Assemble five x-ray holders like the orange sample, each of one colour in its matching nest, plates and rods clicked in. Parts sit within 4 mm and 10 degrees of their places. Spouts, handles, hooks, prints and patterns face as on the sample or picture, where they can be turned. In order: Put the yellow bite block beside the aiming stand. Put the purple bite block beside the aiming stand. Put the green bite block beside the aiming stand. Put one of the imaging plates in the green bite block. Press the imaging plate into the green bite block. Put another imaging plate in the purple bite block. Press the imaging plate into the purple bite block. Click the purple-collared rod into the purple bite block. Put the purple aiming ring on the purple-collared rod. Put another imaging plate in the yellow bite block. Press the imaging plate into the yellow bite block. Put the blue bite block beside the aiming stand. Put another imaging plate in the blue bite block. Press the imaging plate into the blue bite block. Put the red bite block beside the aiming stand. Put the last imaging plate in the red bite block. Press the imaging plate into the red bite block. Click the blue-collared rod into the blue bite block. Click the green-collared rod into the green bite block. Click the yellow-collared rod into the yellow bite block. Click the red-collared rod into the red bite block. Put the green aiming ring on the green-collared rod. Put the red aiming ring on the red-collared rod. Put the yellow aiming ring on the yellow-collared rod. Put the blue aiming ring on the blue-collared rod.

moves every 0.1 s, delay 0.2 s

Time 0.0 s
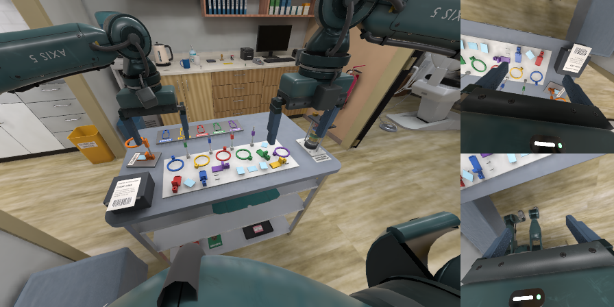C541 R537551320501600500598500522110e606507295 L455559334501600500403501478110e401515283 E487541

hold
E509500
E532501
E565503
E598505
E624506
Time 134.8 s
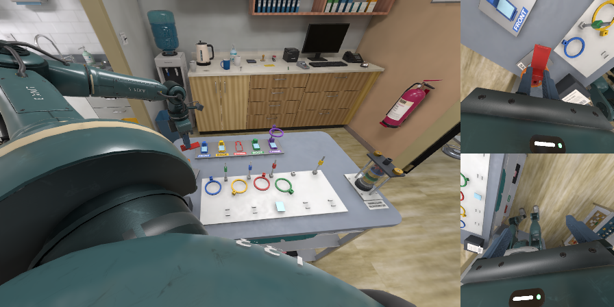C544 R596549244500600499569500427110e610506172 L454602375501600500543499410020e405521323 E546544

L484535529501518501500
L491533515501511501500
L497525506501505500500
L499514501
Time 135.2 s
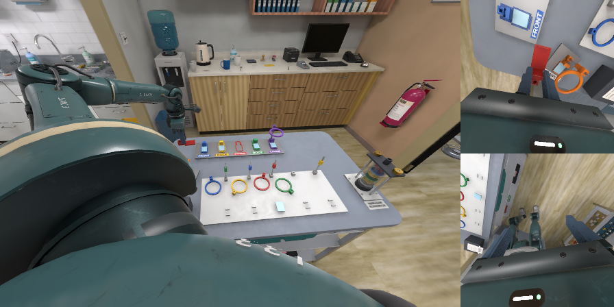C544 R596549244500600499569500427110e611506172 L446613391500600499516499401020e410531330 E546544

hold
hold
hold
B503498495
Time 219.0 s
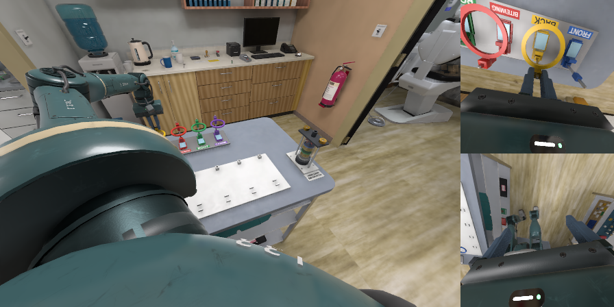C543 R596550244500600499569500427110e610506172 L411605405499600502406500467014e411533332 E546544

hold
L501505499
L500501500499500500513
L500500500
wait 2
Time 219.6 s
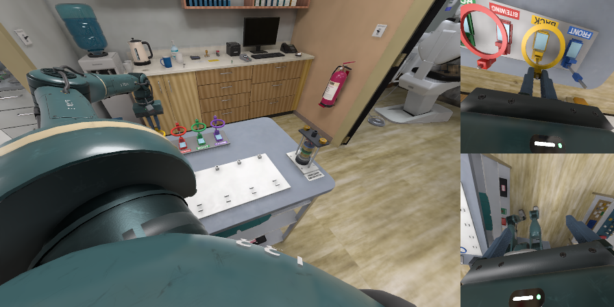C544 R596549244500600499569500427110e611506172 L411605405500600501406500467019e411533332 E546544

hold
hold
L500489500
L501478497500499500500
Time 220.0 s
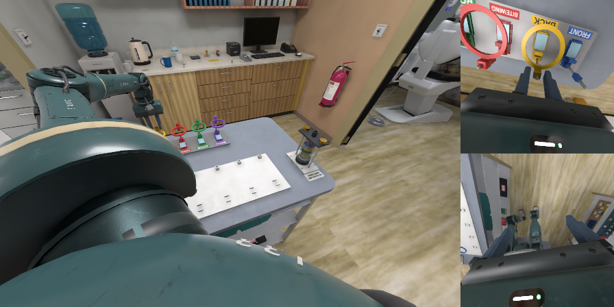C544 R596549244500600499569500427110e611506172 L411605405500600501406500467027e411533331 E546544

L502478482500490500500
L504487465500479500500e483462472
L504498454500471500500
L505506452500466499500
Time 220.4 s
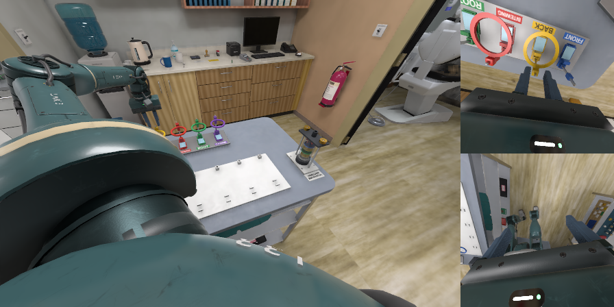C544 R596549244500600499569500427110e610506172 L412597400499600501409500458027e409527328 E546544

L505510453499464499500
L505511454499463499500
L505512455499463500500
L505513456499464500500
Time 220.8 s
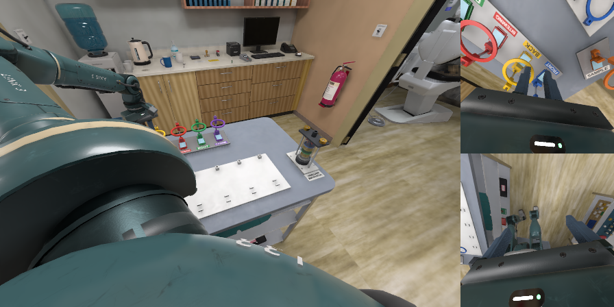C544 R596549244500600499569500427110e611506172 L414600380499600501440500420027e403512316 E546544

L505515457500464500500
L504516458500464500500
L504520459499464500500
L504523462499465499500
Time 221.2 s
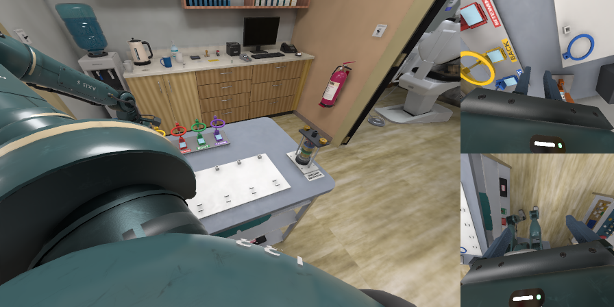C544 R596549244500600499569500427110e611506172 L416606362499600501490501401027e404501309 E546544

L504528467500467500500
L503531473500471500500
L502529483500481500500
L501523493500492500500
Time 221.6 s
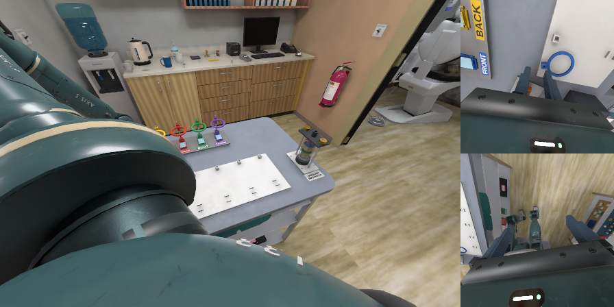C544 R596549244500600499569500427110e611506172 L418617347500600500538500408027e409496311 E546544

L501513498500498500500e499510508
Le497505500
L500500500500500500500
hold
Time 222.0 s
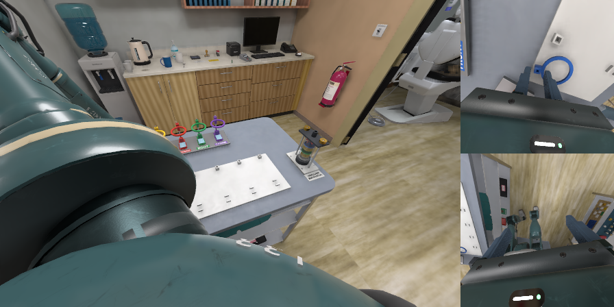C544 R596549244500600499569500427110e611506172 L418625343500600500549500413027e411501318 E546544

hold
L499504500
L500508498
L500511498
L500510499
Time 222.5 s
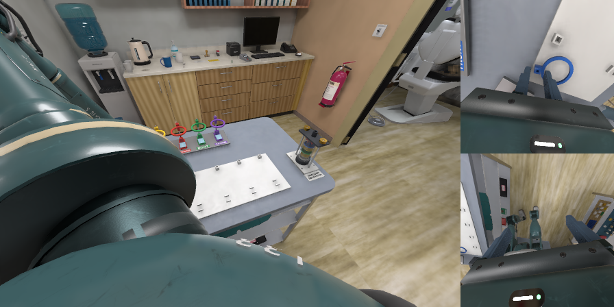C544 R596549244500600499569500427110e610506172 L418626343500600500549500413027e411501318 E546544

L500507500
L500503500
L500501500
hold
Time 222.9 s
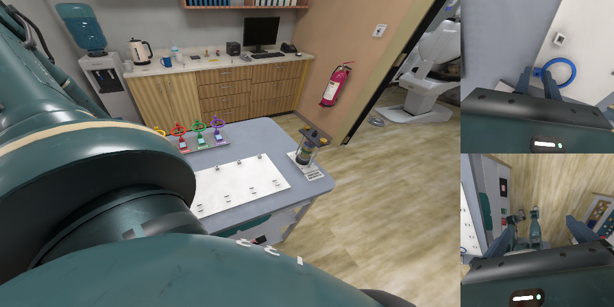C544 R596549244500600499569500427110e611506172 L418630343500600500550500413027e411504321 E546544

L500500500500500500480
hold
hold
hold
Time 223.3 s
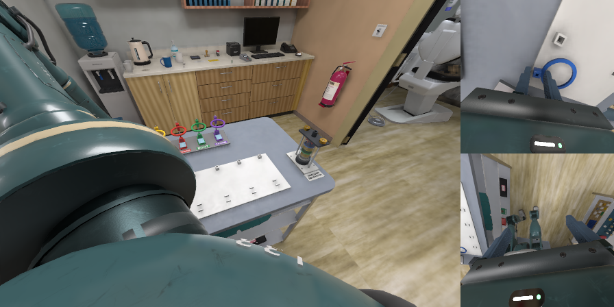C544 R596549244500600499569500427110e611506172 L418630343500600500549500413022e411504321 E546544

hold
hold
L499492501
L497483505
L492475515500501500500
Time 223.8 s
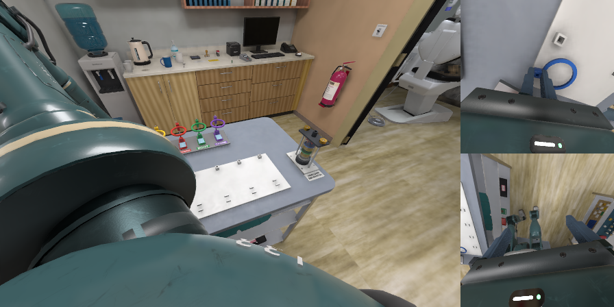C544 R596549244500600499569500427110e610506172 L418630343500600500550500413014e411504321 E546544

L486470527500503500500
L481468536500504500500
L478470540500504500500
L476471543500504500500
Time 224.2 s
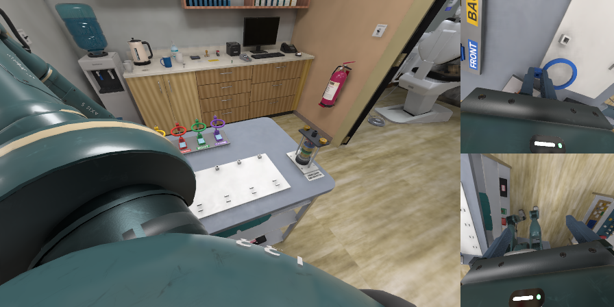C544 R596549244500600499569500427110e610506172 L414618351500600500547500412014e407500311 E546544

L476473543500505500500
L476474545500505500500
L476475544500504501500
L476476545500504501500
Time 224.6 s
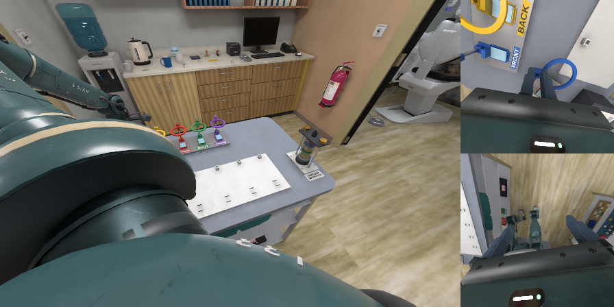C544 R596549244500600499569500427110e610506172 L405607367500600500542500409014e404503310 E546544

L475478545500505501500
L476482543500504501500
L478487539501503501500
L485498526
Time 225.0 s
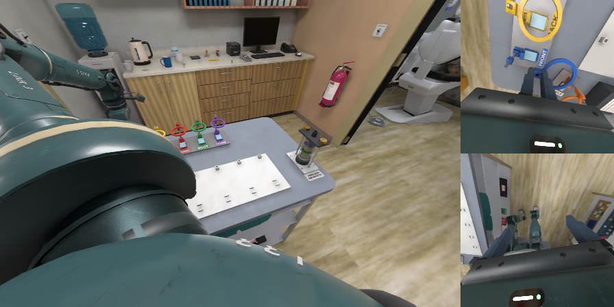C544 R596549244500600499569500427110e610506172 L395596385500600499536499407014e405512318 E546544

L491507514
L496507506
hold
L499500500
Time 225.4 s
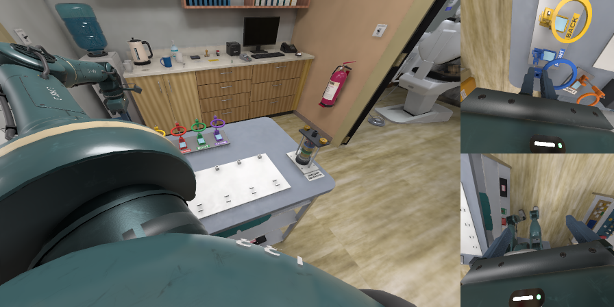C544 R596549244500600499569500427110e611506172 L389595397500600500533500406014e408523327 E546544

hold
hold
L500502500
L501504500500501499500
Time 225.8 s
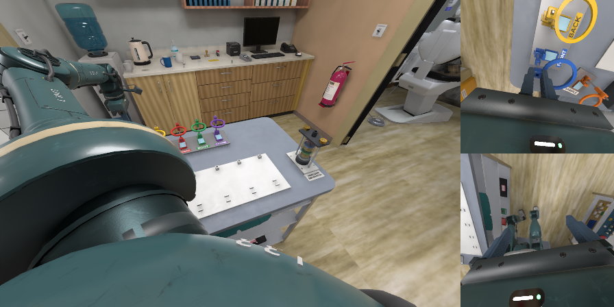C544 R596549244500600499569500427110e610506172 L388595397500600500533500406014e408524327 E546544

L501506501
L500506501
L500506500
L500505499
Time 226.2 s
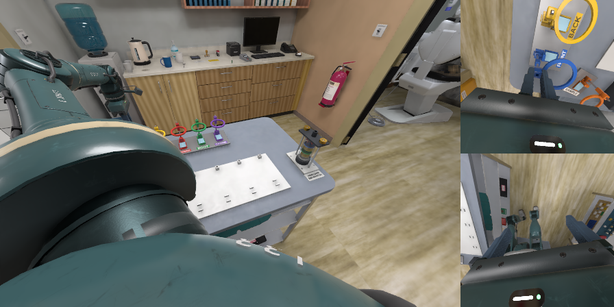C544 R596549244500600499569500427110e610506172 L388597398501600500533500405014e408525328 E546544

L500503500
L500502500
hold
hold
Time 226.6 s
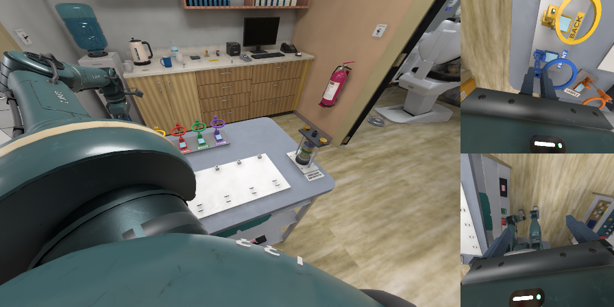C544 R596549244500600499569500427110e610506172 L388599398500600500533500405014e408526328 E546544

L500507500
L500512500
L501516500
L501520500
L502522500
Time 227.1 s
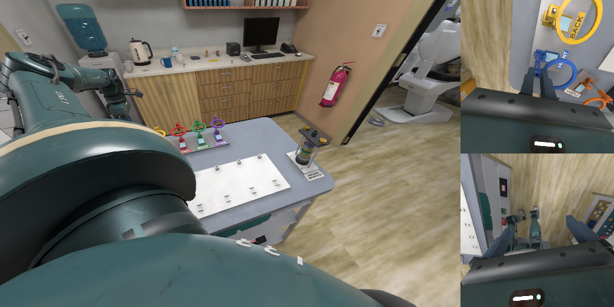C543 R596549244500600499569500427110e610506172 L388599398500600501533501406014e408526328 E546544

L503523499498501500500
L503518499
hold
hold
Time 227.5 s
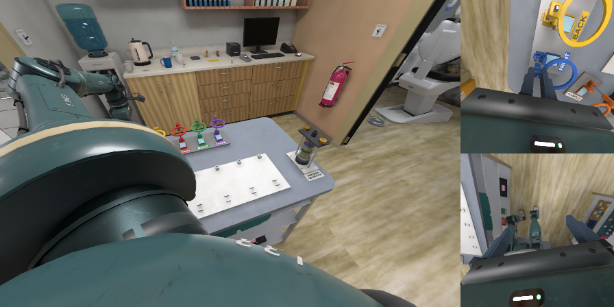C543 R596549244500600499569500427110e610506172 L388605398500600500533500406014e409528330 E546544

L501506500499500500500
L500501500500500500513
L499500500
hold
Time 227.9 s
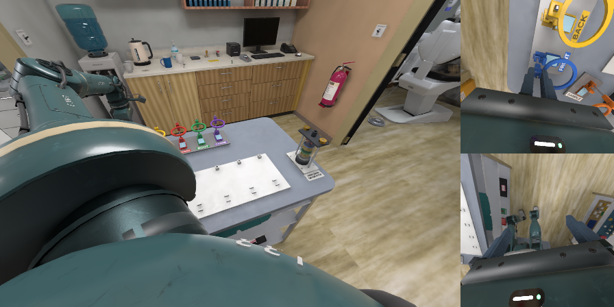C544 R596549244500600499569500427110e610506172 L388605398500600500533500405014e409528329 E546544

hold
hold
hold
L500488501500500500523
L501474499
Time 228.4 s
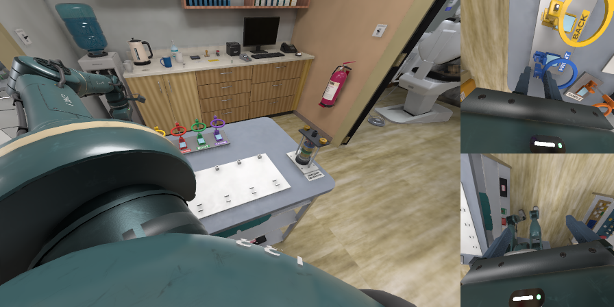C544 R596549244500600499569500427110e610506172 L388605397500600500533500405027e409528329 E546544

L506460489
L513456478
L520463467
L524475461499499499500e491460462
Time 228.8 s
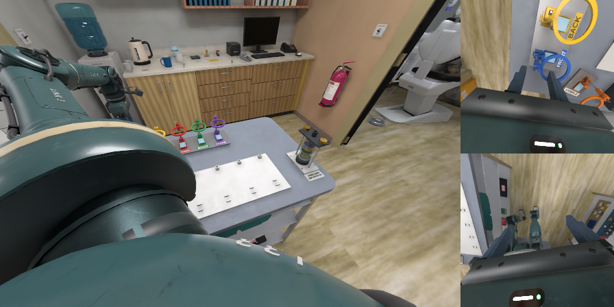C544 R596549244500600499569499427110e611506172 L389595396500600500532500405047e408521325 E546544

L521487466
L515493476
L508497487
L503499496
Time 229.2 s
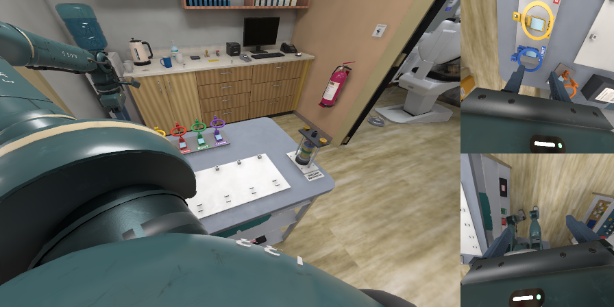C544 R596549244500600499569500427110e611506172 L399583381500600500533500406050e404503310 E546544

hold
hold
hold
hold
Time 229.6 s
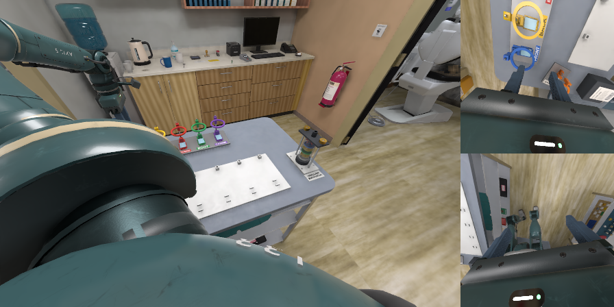C544 R596549244500600499569500427110e611506172 L400582378500600500533500406050e404502309 E546544

hold
hold
hold
hold
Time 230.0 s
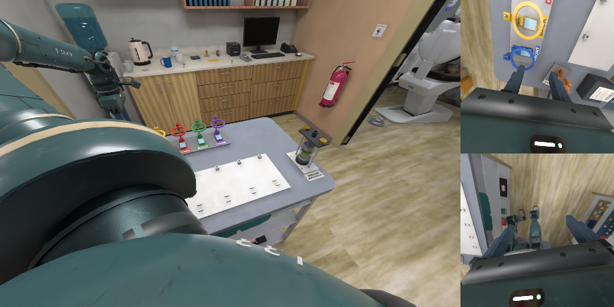C544 R596549244500600499569500427110e611506172 L400583378500600500533500406050e404502309 E546544

hold
hold
hold
hold
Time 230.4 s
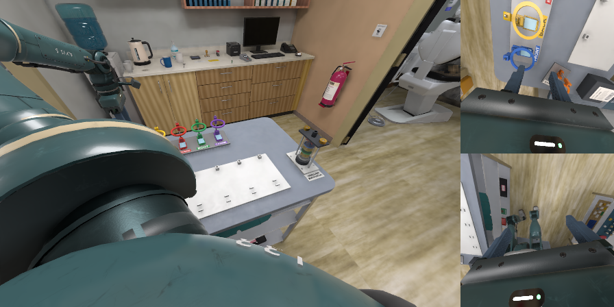C544 R596549244500600499569500427110e611506172 L400583378500600500533500406050e404502309 E546544

done
